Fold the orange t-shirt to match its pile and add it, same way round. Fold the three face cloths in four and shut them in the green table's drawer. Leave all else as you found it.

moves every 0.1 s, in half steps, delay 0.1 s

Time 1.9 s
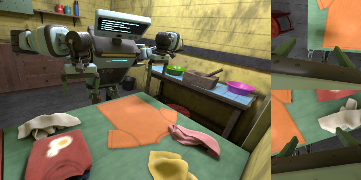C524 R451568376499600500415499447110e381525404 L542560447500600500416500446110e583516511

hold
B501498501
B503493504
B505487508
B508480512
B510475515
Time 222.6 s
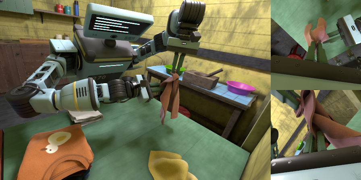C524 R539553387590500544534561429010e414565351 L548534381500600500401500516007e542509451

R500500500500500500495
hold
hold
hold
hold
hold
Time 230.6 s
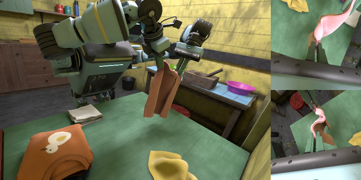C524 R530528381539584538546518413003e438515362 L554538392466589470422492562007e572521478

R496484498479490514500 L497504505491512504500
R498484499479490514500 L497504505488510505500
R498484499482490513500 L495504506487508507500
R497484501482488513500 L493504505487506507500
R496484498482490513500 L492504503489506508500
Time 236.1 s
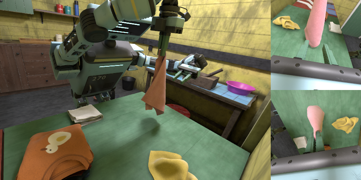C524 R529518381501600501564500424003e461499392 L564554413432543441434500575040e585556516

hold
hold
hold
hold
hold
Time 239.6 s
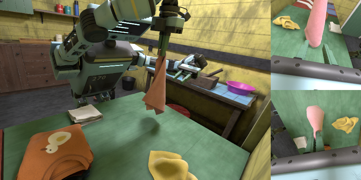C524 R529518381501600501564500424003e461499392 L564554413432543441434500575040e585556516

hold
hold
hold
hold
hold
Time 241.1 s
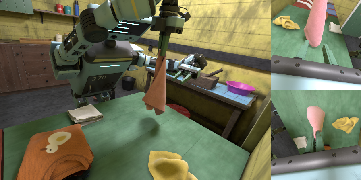C524 R529518381501600501564500424003e461499392 L564554413432543441434500575040e585556516

hold
hold
hold
hold
hold
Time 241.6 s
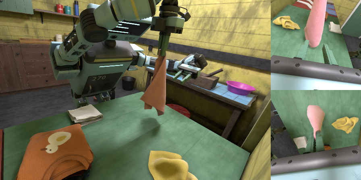C524 R529518381501600501564500424003e461499392 L564554413432543441434500575040e585556516

hold
hold
hold
hold
hold
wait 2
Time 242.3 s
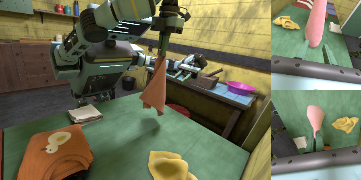C524 R529518381501600501564500424003e461499392 L564554413432543441434500575040e585556516

hold
hold
hold
hold
hold
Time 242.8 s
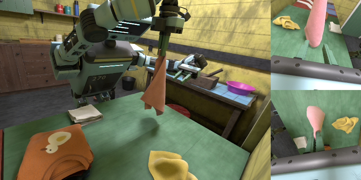C524 R529518381501600501564500424003e461499392 L564554413432543441434500575040e585556516

hold
hold
hold
hold
hold
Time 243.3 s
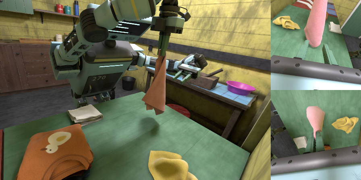C524 R529518381501600501564500424003e461499392 L564554413432543441434500575040e585556516

hold
hold
hold
hold
hold
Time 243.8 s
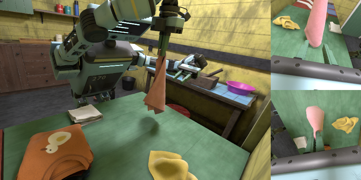C524 R529518381501600501564500424003e461499392 L564554413432543441434500575040e585556516

hold
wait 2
R497500496497496501500
R496500494496492500500 L499500497
R495498488493488501500 L497502496
R490498484491486500500 L497502496499502502500
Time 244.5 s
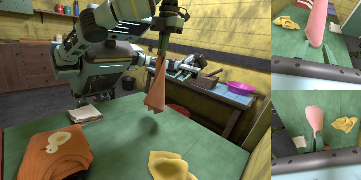C524 R528518380501600500567499425003e460499391 L564554413432543441434500575040e585556516

R500500500500500500500 L500500500500500500500
hold
hold
hold
hold
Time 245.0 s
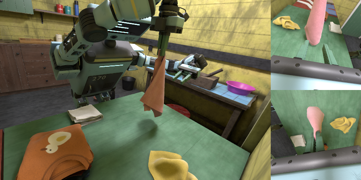C524 R528518379501600498569498427003e460499391 L564554412432543441434500575040e585556516

hold
hold
hold
hold
hold
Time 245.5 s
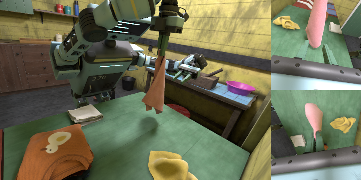C524 R528518379501600498568498427003e460499391 L564554412432543441434500575040e585556516

hold
hold
hold
hold
hold
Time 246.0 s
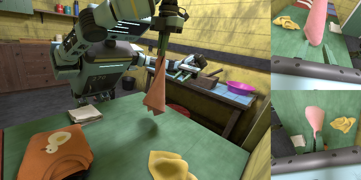C524 R528518379501600498568498427003e460499391 L564554412432543441434500575040e585556516

hold
hold
hold
hold
hold
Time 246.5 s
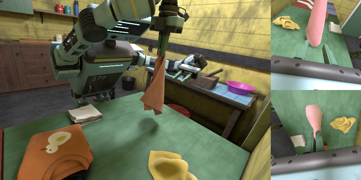C524 R528518379501600498568498427003e460499391 L564554412432543441434500575040e585556516

hold
hold
hold
hold
hold
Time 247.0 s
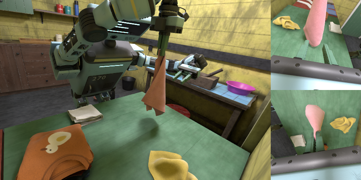C524 R528518379501600498568498427003e460499391 L564554412432543441434500575040e585556516

hold
hold
hold
hold
hold
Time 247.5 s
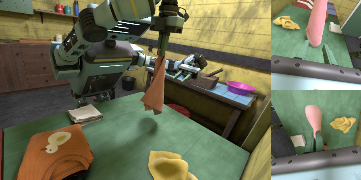C524 R528518379501600498568498427003e460499391 L564554412432543441434500575040e585556516

hold
hold
hold
hold
R497500496501498498500
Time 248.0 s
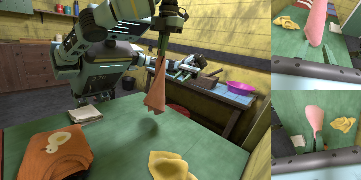C524 R528518379501600498568498427003e460499391 L564554412432543441434500575040e585556516

R493500492504494496500 L498500499
R489502486507490490500 L497502496499500502500
R487502482508488488500 L496502496
R484502479511486487500 L496502496
R484502479512484486500 L496502496497500501500
